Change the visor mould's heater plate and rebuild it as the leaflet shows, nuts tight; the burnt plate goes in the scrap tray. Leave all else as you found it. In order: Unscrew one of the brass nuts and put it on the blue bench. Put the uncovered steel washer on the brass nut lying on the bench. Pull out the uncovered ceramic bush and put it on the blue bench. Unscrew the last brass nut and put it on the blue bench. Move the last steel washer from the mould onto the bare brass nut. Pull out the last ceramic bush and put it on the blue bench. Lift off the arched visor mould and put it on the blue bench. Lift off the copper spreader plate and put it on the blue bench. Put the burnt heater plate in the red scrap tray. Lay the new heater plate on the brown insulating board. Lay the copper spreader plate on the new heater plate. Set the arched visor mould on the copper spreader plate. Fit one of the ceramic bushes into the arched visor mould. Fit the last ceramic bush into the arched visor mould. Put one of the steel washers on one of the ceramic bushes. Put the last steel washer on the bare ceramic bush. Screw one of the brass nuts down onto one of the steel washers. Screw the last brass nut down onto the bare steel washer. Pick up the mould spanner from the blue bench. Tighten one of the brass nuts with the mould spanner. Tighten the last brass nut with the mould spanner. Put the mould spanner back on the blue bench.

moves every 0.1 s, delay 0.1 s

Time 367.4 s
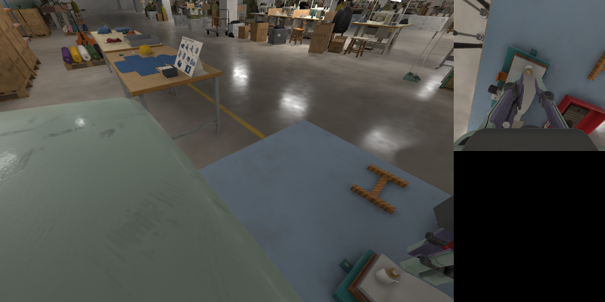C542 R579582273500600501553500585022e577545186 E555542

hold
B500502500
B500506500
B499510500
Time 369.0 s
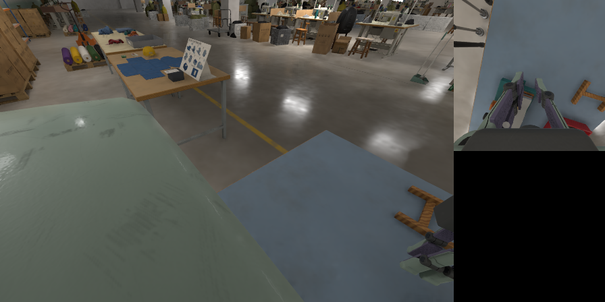C542 R579582273500600500553500585022e578545184 E555542

B498544500
B498545500
B498547500
B498547500
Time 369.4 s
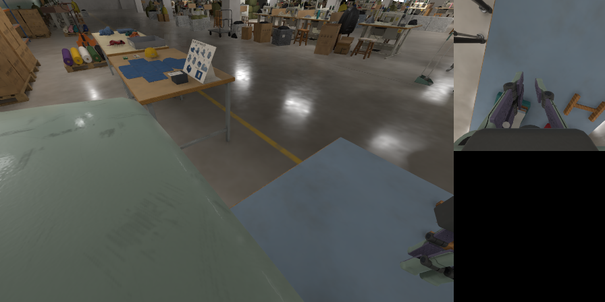C542 R579582273500600500553500585022e578545184 E555542

B498549500
B498548500
B498548500
B498546500
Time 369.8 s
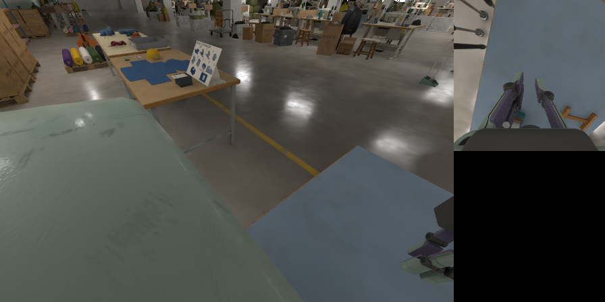C542 R579582273500600500553500585022e577545186 E555542

B498545500
B498544500
B498542500
B498540500
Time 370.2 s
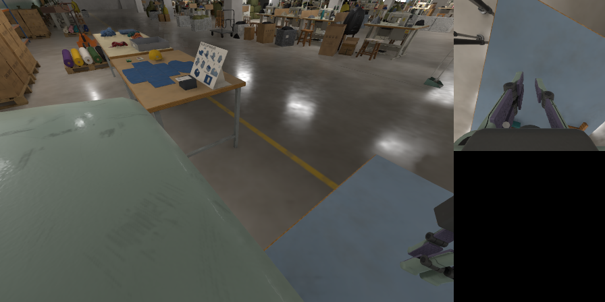C542 R579582273500600500553500585022e577545186 E555542

B498538500
B499535500
B499532500
B499530500
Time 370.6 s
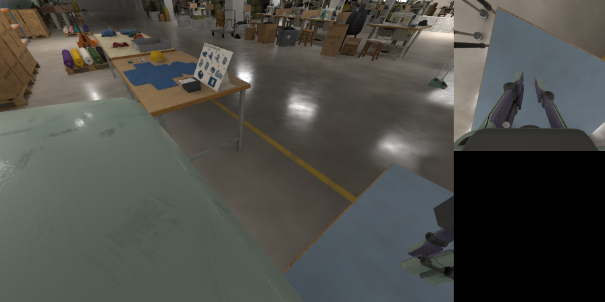C542 R579582273500600500553500585022e577545186 E555542

B499527500
B499524499
B499520500
B499516500
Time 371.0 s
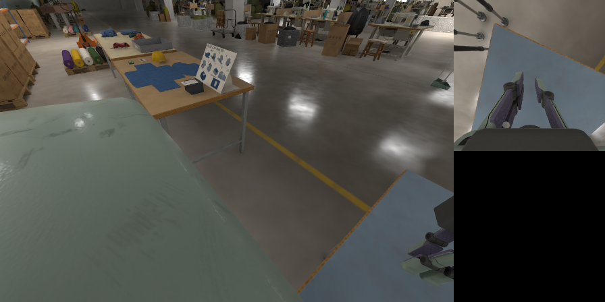C542 R579582273500600500553500585022e578545185 E555542

B499512500
B500508500
B500505500
B500502499
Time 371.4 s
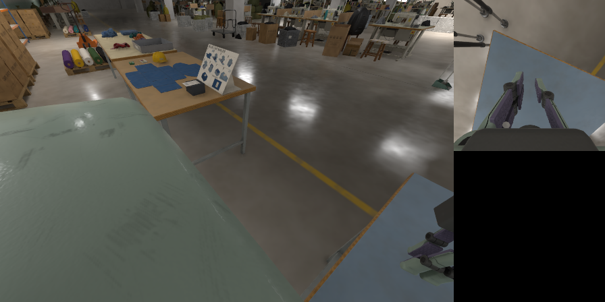C542 R579582273500600500553500585022e577545186 E555542

B500503496
B500505492
B500509486
B500512481
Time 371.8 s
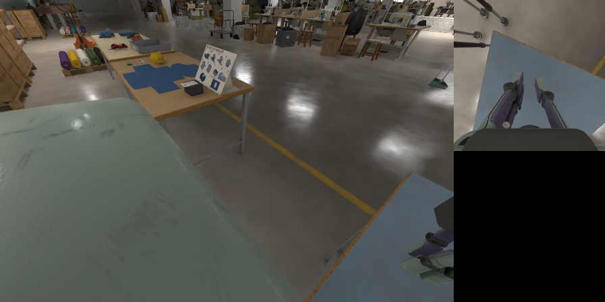C542 R579582273500600500553500585022e577545186 E555542

B500516475
B500519471
B501522467
B501524463
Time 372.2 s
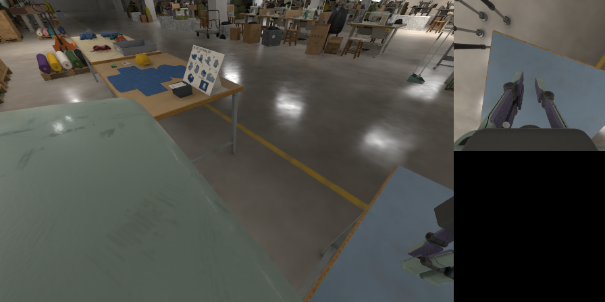C542 R579582273500600500553500585022e578545186 E555542

B501528457
B501530453
B502533449
B502535446
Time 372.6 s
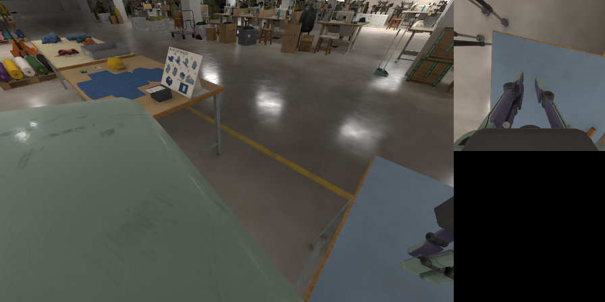C542 R580582273500600501553500585022e578545186 E555542

B502537442
R500500500499500500500 B502539439
R500500500 B502541436
B503543434
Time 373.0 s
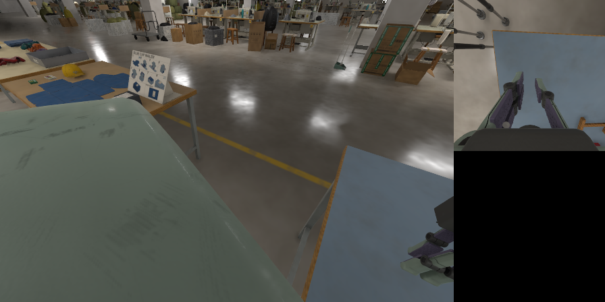C542 R580582273500600500553500585022e579545187 E555542

B503544431
B503546428
B503546427
B503547427
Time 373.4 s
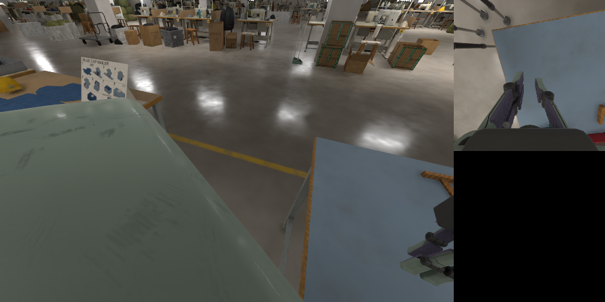C542 R579582273500600500553500585022e577545186 E555542

B503547426
B503548426
B504549423
B504548426
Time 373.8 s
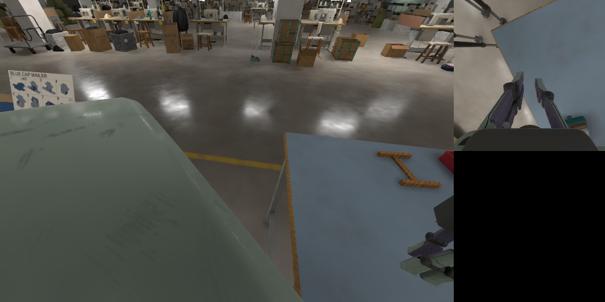C542 R580582273500600500553500585022e579545187 E555542

B504548424
B503548426
B503546428
B503546428
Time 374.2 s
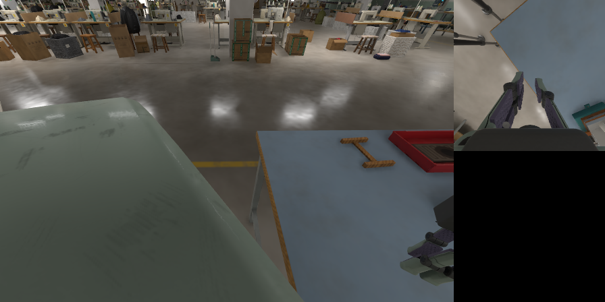C542 R579582273500600500553500585022e579545187 E555542

B503544431
B502544432
B502541436
B502540438
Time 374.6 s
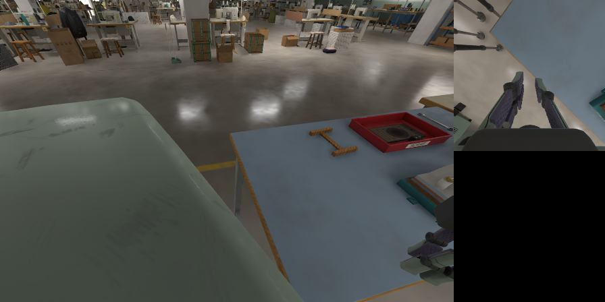C542 R579582273500600500553500585022e579545187 E555542

B502538441
B502535445
B502533448
B501531452
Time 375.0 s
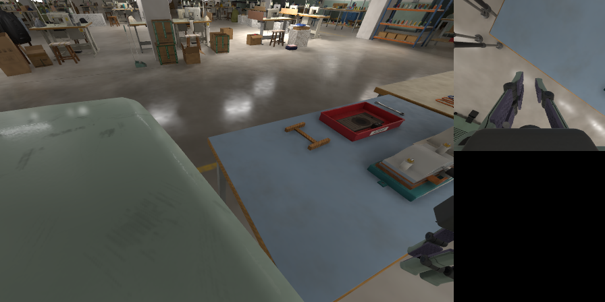C542 R580582273500600500553500585022e578545187 E555542

B501529455
B501526460
B501522465
B501519469
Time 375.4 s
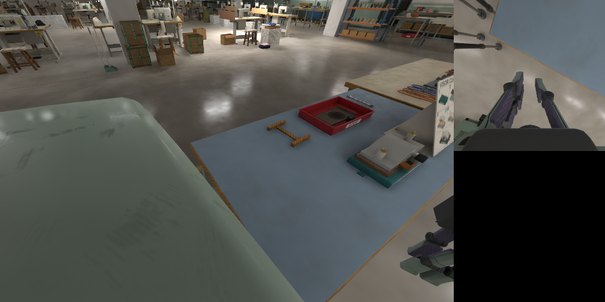C542 R579582273500600500553500585022e578545187 E555542

B500516475
B500514479
B500510485
B500507489
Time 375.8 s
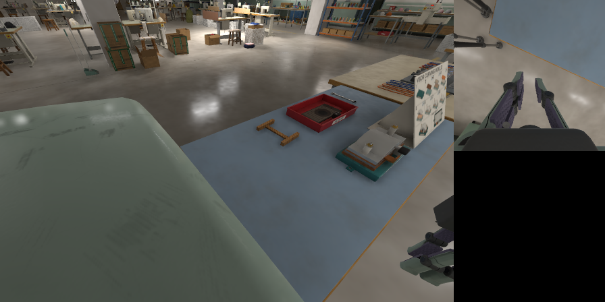C542 R580582273500600500553500585022e578545186 E555542

hold
hold
hold
hold
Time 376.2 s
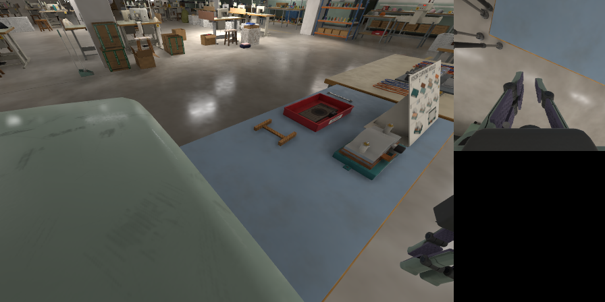C542 R579582273500600500553500585022e577545186 E555542

hold
B500502500
B500504500
B500507500
B500510500
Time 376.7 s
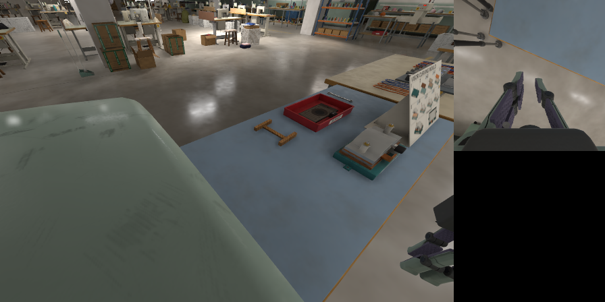C542 R579582273500600500553500585022e577545186 E555542

B500513499
B500516499
B500518499
B500521500
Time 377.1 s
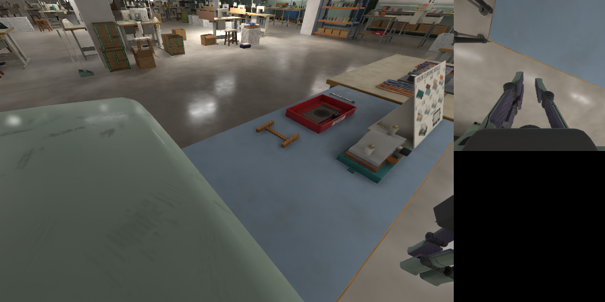C542 R579582273500600500553500585022e577545186 E555542

B500524500
B500526499
B500529499
B500531499
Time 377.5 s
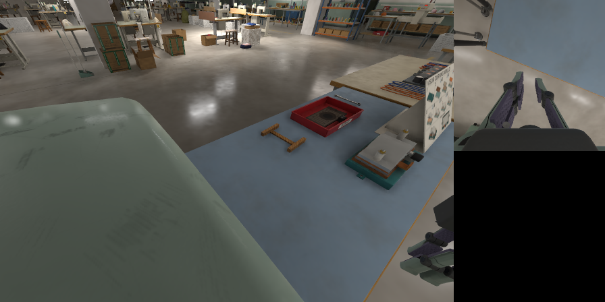C542 R579582273500600500553500585022e577545186 E555542

B500533499
B500535499
B500537499
B500538499
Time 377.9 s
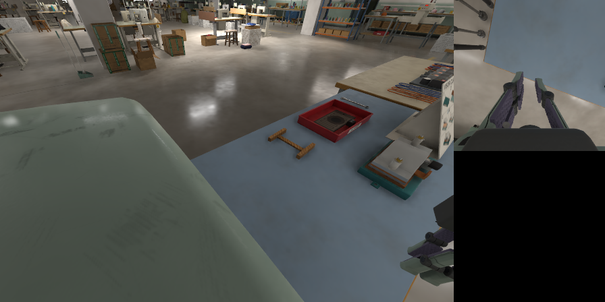C542 R579582273500600500553500585022e576545188 E555542

B500541499
B499542499
B499543499
B500545499
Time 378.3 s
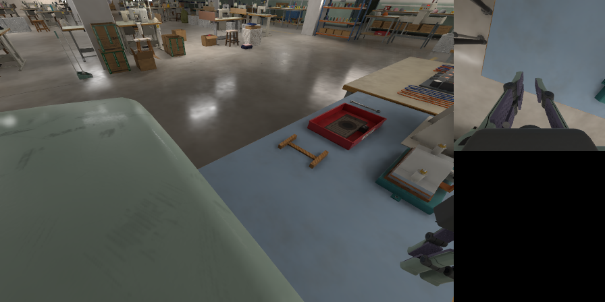C542 R579582273500600500553500585022e577545186 E555542

B500546499
B500547499
B500548499
B500549499
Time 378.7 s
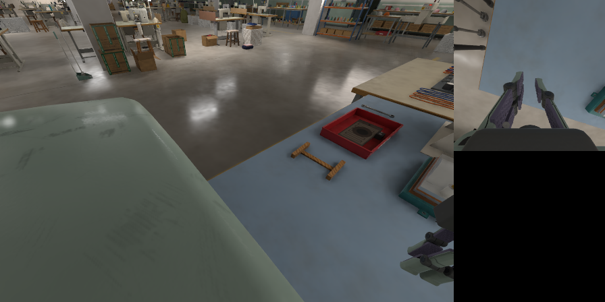C542 R579582273500600500553500585022e575545188 E555542

B500549499
B500549499
B500549499
B500550498
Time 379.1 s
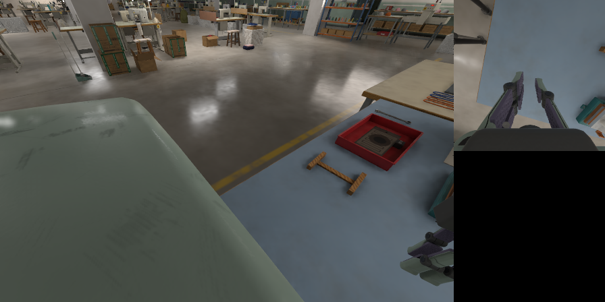C542 R580582273500600500553500585022e577545186 E555542

B500548498
B500547499
B500547499
B500546499
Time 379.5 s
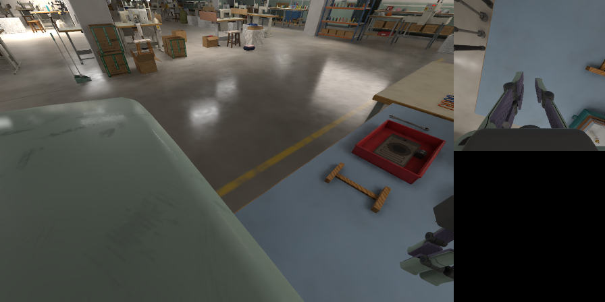C542 R579582273500600500553500585022e577545186 E555542

B500546499
B500545499
B500544499
B499542499
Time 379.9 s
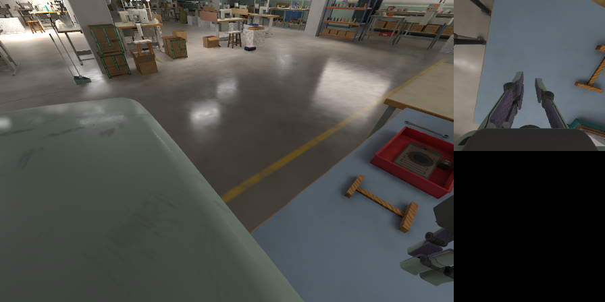C542 R579582273500600500553500585022e577545186 E555542

B499540499
B500538499
B500537499
B500535499
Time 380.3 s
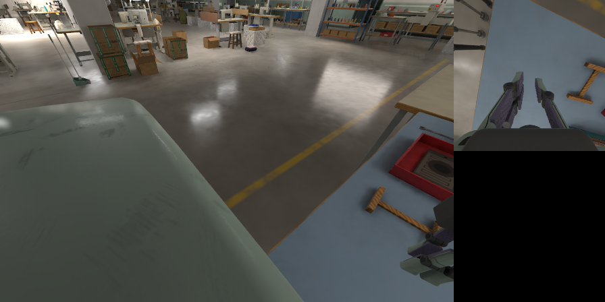C542 R580582273500600500553500585022e577545186 E555542

B500533499
B500530499
B500527499
B500525499
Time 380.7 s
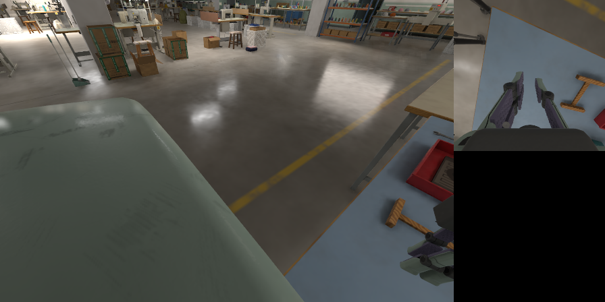C542 R580582273500600500553500585022e576545187 E555542

B500523500
B500521500
B500519500
B500515499
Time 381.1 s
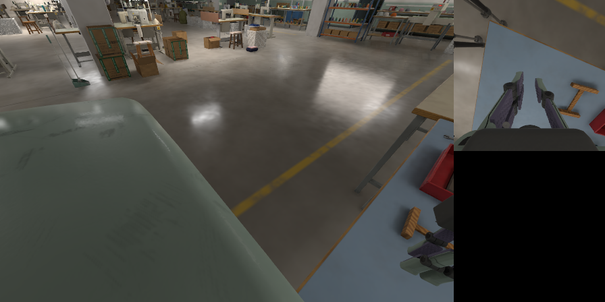C542 R579582273500600500553500585022e577545186 E555542

B500512499
B500509500
B500507500
hold
